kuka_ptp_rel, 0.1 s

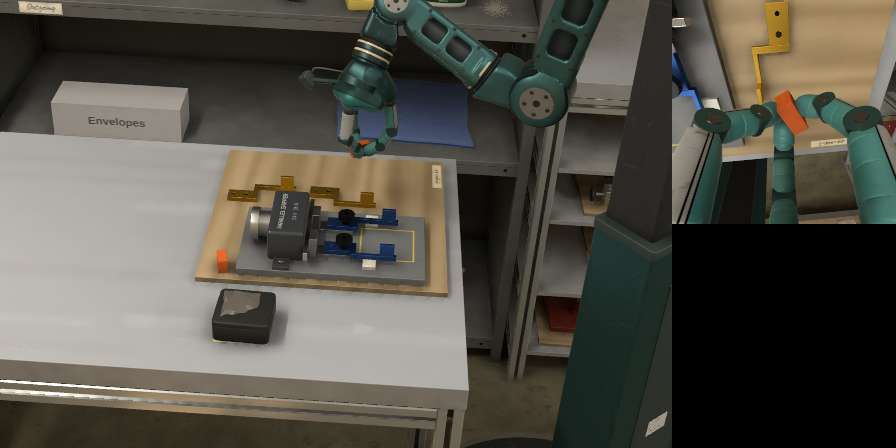R joints -32 5 115 36 -103 119, 333 220 1006, 4 -5 -100, 27 -96 6, 10, tips 0 -9 150, 17 10 153, -9 5 149. Torso joints 845. Base. Camera -881 1231 1925, 65 -51 -56, -60 -80 3

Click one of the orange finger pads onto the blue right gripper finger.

PTP_REL {A1 -6.10, A2 -3.14, A3 3.32, A4 -5.85, A5 4.81, A6 8.51}
GRIP(0.0)
